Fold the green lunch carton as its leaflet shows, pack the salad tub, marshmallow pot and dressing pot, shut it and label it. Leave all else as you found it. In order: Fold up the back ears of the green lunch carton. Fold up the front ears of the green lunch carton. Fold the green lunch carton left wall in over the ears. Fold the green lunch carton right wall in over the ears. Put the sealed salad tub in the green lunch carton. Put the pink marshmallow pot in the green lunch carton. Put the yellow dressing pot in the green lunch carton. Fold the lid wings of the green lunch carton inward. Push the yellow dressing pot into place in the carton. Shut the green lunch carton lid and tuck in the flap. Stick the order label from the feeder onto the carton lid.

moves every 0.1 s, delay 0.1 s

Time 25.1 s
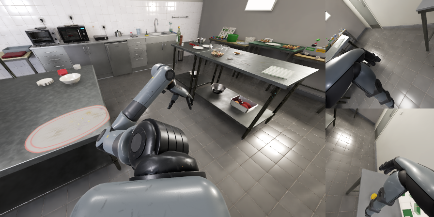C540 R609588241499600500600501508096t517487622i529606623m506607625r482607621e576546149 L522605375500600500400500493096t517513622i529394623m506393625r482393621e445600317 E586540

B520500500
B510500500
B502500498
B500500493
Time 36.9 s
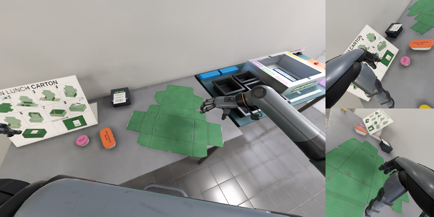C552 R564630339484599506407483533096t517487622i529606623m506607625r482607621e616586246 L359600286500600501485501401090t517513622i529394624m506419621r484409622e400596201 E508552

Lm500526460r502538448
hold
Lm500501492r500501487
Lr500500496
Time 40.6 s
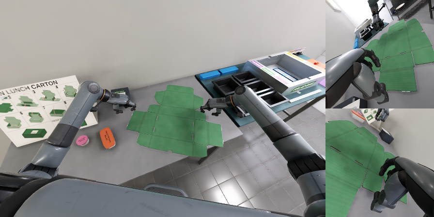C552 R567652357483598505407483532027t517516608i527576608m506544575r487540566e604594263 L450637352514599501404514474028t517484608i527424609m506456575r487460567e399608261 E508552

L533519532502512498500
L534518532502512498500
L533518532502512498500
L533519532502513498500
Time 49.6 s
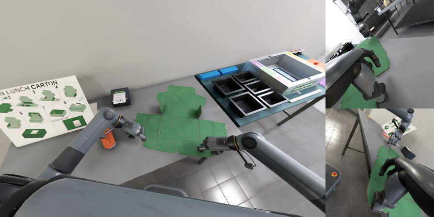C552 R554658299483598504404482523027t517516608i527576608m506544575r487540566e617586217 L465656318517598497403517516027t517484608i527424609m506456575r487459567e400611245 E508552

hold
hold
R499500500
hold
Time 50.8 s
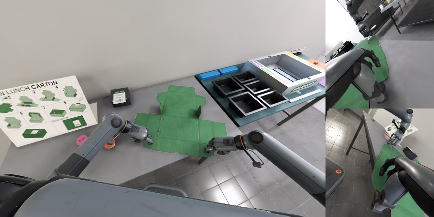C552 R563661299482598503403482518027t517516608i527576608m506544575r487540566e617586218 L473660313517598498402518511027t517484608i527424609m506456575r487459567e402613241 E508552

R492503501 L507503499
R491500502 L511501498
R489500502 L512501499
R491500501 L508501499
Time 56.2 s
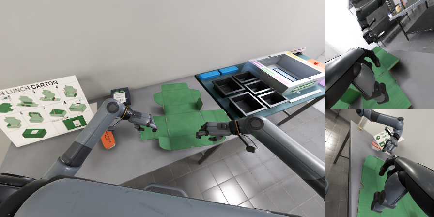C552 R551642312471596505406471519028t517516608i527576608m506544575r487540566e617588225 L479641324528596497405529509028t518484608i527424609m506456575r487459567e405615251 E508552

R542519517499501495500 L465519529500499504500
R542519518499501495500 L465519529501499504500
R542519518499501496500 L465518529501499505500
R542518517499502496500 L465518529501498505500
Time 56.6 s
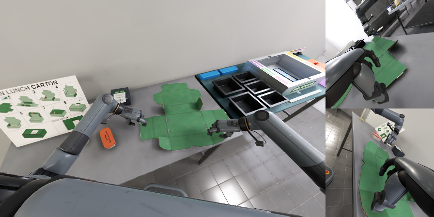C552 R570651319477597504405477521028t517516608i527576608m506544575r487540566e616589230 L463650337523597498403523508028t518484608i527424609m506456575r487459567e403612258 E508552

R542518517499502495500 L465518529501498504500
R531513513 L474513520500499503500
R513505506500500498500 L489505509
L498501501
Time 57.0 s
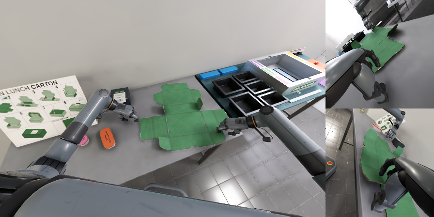C552 R585657326481598504405481523028t517516608i527576608m506544575r487540566e615591236 L451656347518598498402518506028t518484608i527424609m506456575r487459567e402609266 E508552

hold
hold
hold
R500501500
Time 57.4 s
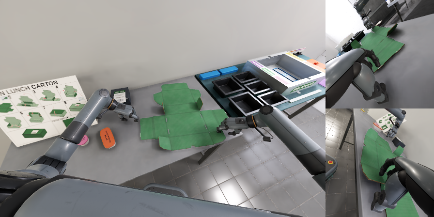C552 R585657326483598504404482523028t517516608i527576608m506544575r487540566e615591237 L450656347518598499402518506028t518484608i527424609m506456575r487459567e402609266 E508552

R500501501
hold
hold
R500500500 L503499498500499500500
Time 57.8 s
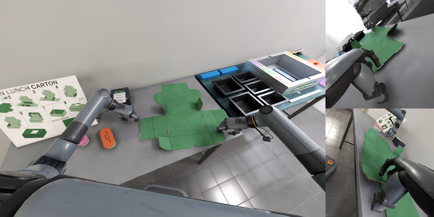C552 R585657326483598504404482523028t517516608i527576608m506544575r487540566e615591237 L450656347518598499402518506028t518484608i527424609m506456575r487459567e402609266 E508552

L516496488500496500500
L531494476500494501500e504511473
L538492470500492501500
L538491469500491500500
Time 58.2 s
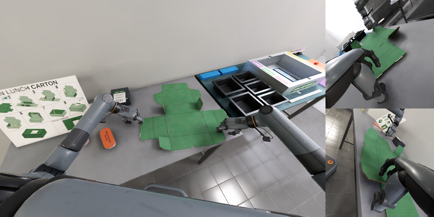C552 R585658326483598504404482523028t517516608i527576608m506544575r487540566e615591237 L460654340517599500401517499028t518484608i527424609m506456575r487459567e403611260 E508552

L538492469500492500500
L537493471500492500500
R499500500500498500500 L536494472500493500500
R499500499500495500500 L533496474500495500500
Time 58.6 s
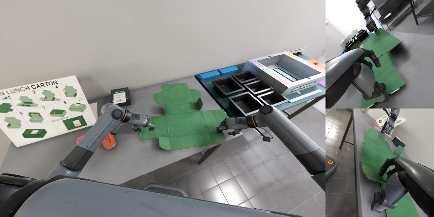C552 R585658326483598504404482523028t517516608i527576608m506544575r487540566e615591237 L476651327517599502402517487028t518484608i527424609m506456575r487459567e405615247 E508552

R497501499500489500500 L529500478500497500500e512507483
R496502499500484500500 L525504481
R495503499499483500500 L522506483
R495503499499484500500 L521507484
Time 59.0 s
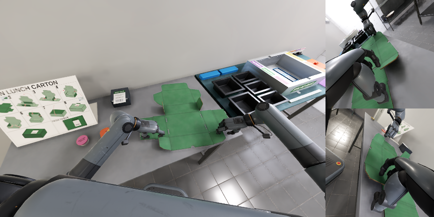C552 R584658325482598501402482505028t517516608i527576608m506544575r487540566e613592242 L488651318517599503403517483028t518484608i527424609m506456575r487459567e410618240 E508552

R494506498500488500500 L518511488
R492508498500494499500 L515515494
R485506498e499501502 L513511499
R481500498500499500500 L512504501501500499500
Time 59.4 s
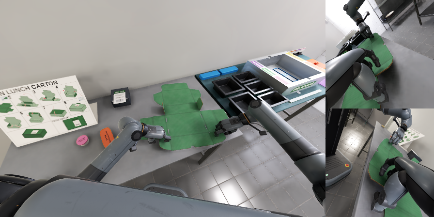C552 R580661325482598498402482490028t517516608i527576608m506544575r487540566e611593248 L496656314517599503403517483028t518484608i527424609m506456575r487459567e413619238 E508552

R483493497500500503500 L513499502501500497500
R485486497500500505500 L515495502501500495500
R487480498499500507500 L515488502501500493500
R486477498499500509500t500501499 L516481502501500491500
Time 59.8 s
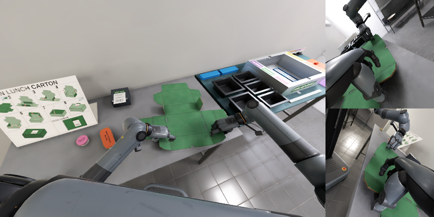C552 R573657323478597497403478490028t517516608i527576608m506544575r487540566e611593246 L502655314522597504404522483028t518484608i527424609m506456575r487459567e416621239 E508552

R482478498499500509500 L518479503502500491500e511504501
R478482497499500508500 L518482504502500493500
R477489495499503505500 L504489504501502496500
R478497493500505502500 L488496504500505498500
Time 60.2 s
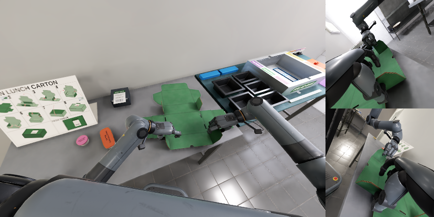C552 R564648322466594496406466491027t517516607i527576608m506544575r487540566e612593245 L509647316533594506407534484028t518484608i527424609m506456575r487459567e420622240 E508552

R479500492500505500500 L479499504500506499500
R479499493500506500500t501500500 L477500504500506500500
R479500493500506500500 L478500504500505500500t499500500
R479501492500506500500 L479500504500505500500
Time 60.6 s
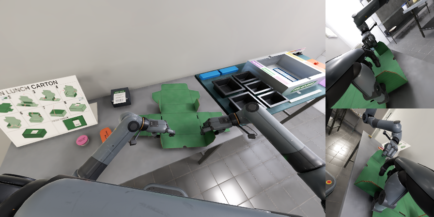C552 R555647319466594499406466499027t517516607i527576608m506544575r487540566e612595240 L501646318534594503406534492028t518484608i527424609m506456575r487459567e415620243 E508552

R479500492500506500500e502500489 L479499504500506500500
R479500493501505501500e502499490 L479499504499506500500
R479500493501505501500e500501491 L479500505499506500500t500499499
R480500494500505500500 L481500504500505500500
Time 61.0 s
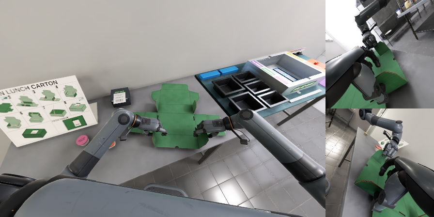C552 R546648316465594502406465507027t518516607i527576608m506544575r487540566e613595235 L491646319534594500406534500028t517484608i527424609m506456575r487459567e409617245 E508552

R488500496500504500500t499500500 L488500502500503500500
L496500501t501499500
hold
hold
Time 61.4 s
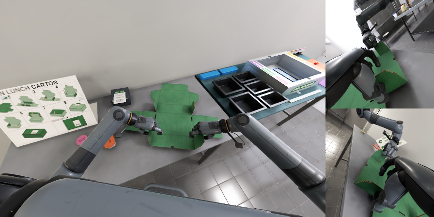C552 R541647315465594504407465511027t517516607i527576608m506544575r487540566e612596233 L487646320534594499406535504027t517483607i527424609m506456575r487459567e407616247 E508552

hold
R487498501 L504498500500501500500
R475497502500501500500t500501501 L510497500t500501500
R470499503500501502500 L519499500500501498500
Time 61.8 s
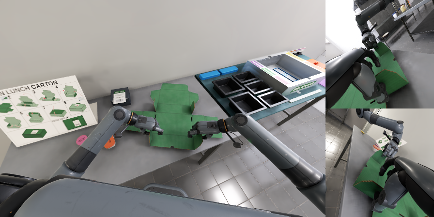C552 R538647315465594504407465511027t517516607i527576608m506544575r487540566e612596233 L488646320534594498406534505027t518483608i527424609m506456575r487459567e407616248 E508552

R470504502501500504500 L526504499500500496500
R474513502501500507500 L526513498500500493500e517509497
R480520501501500510500t500501499 L520520497500500490500e517509493
R487523501502500511500 L513522498499499489500t499499500e514506492
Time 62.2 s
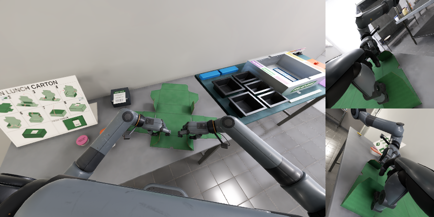C552 R526650316458591504410458511027t517516608i527576608m506544575r487540566e607601236 L499649320542591498409542505028t518484608i527424609m506456575r487459567e412619249 E508552

R492521500502500511500 L507521499499499489500
R497512500501500507500 L503513500500500493500
R499504500
R499505500 L501504500500500499500
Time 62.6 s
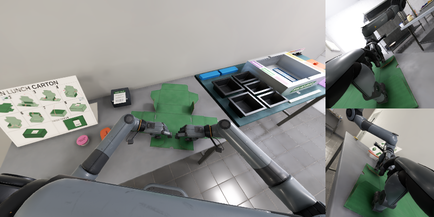C552 R523656317447585507416447510026t516517608i527576608m506544575r487540566e601608236 L502655320552585498415552505027t517483608i527424609m506456575r487459567e417621247 E508552

Rt501499500 Lt501500500
R499502500499500500500 L500501501499500500500
R500486500499500496500t501499500 L496485501500501505500
R503466500498501491500t502499500 L491466502500502510500
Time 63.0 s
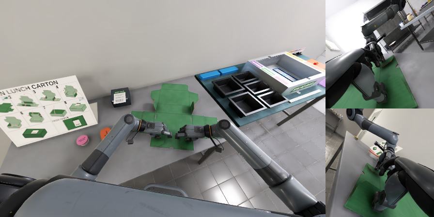C552 R523656316449586506415449511027t517516607i527576608m506544575r487540566e601607235 L502654319551586497414551504027t517483608i527424609m506456575r487459567e416621246 E508552

R510456499499501489500 L485456502500501511500t501501500
R517459498499500490500 L480459502501500509500t500501500
R524471501499500493500t499500500 L475472506501500508500
R530486506499501494500 L471486512500500507500e489493509
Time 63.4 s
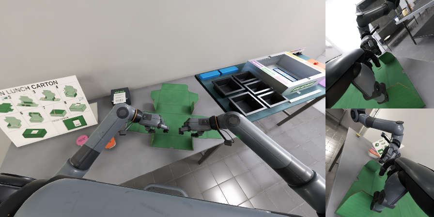C552 R529639316463593505408463512027t518516607i527576608m506544575r487540566e610598236 L494637321537593499407537506028t518484608i527424609m506456575r487459567e409617251 E508552

R536502511498501495500 L467502518499499505500
R540514515499501496500 L464514522500499504500
R541519516499501496500 L463518524500499504500
R541519516499501496500 L462519524500499504500
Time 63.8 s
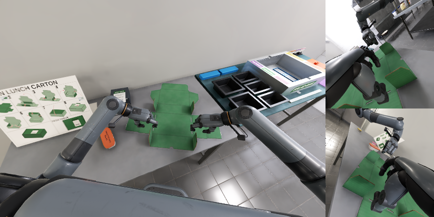C552 R545641321470595504406470514027t517516607i527576608m506544575r487540566e613593236 L479640328529596499405529505028t517484608i527424609m506456575r487459567e405614254 E508552

R542518516500501495500 L462519523500499504500
R542519515499501495500 L462519523500499504500
R541519516499501496500 L463519522500499505500
R541519516499501496500 L463518523501498505500
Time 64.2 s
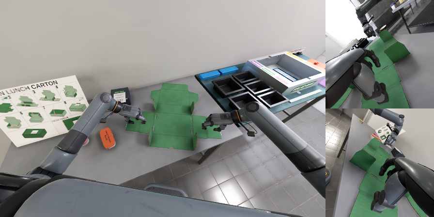C552 R564649328476597503404476516027t517516607i527576608m506544575r487540566e613593240 L462648339524597499403524503028t517484608i527424609m506456575r487459567e402611258 E508552

R541518516500502495500 L463518523501498504500
R538517514500502495500e498497516 L465517521500499504500
R523511508 L478511513
R508503503
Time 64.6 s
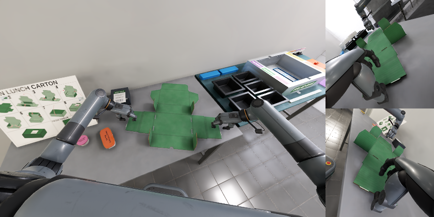C552 R581657334482598503403482518027t517516607i527576608m506544575r487540566e612593246 L446656349518598499402518501028t517484608i527424609m506456575r487459567e400608265 E508552

hold
hold
hold
hold
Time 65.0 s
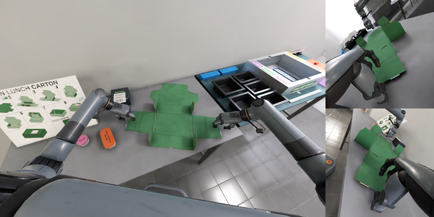C552 R581657335482598503403482518027t517516607i527576608m506544575r487540566e612592247 L446656349518598500402518501028t517484608i527424609m506456575r487459567e400608266 E508552

R500505500 L499505500
R500510500 L499510500
R499512500 L499512500
R499511500 L500511500
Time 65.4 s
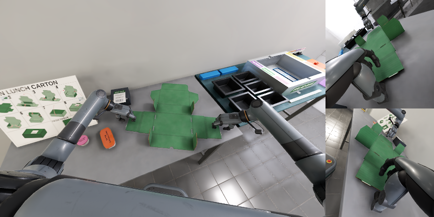C552 R581660335482598503403482518027t517516607i527576608m506544575r487540566e611593248 L446659349518598499402518501028t517484608i527424609m506456575r487459567e401608266 E508552

R497507500 L503507500
R493502500 L506502499
R491502500 L508501499
R491502501 L508501500
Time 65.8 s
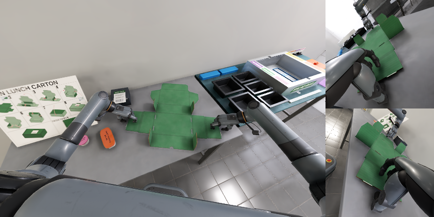C552 R579662335483598503403482518027t517516607i527576608m506544575r487540566e610594248 L447661349518598500402518501028t517484607i527424609m506456575r487459567e402609266 E508552

R491502501 L508500500
R491502501 L508500499t500499500
hold
L502500500
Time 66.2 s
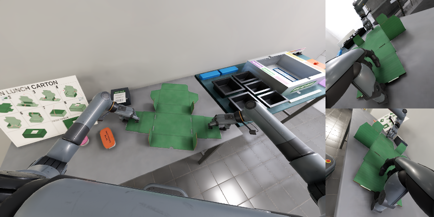C552 R576662335483599503403483518028t517516608i527576608m506544575r487540566e610595248 L450661349517598500402517501028t517484608i527424609m506456575r487459567e403609266 E508552

L502501500500500500500
Rt501501500
R498501499 L502500500
R499496499 L501494500
R499489500 L501488501
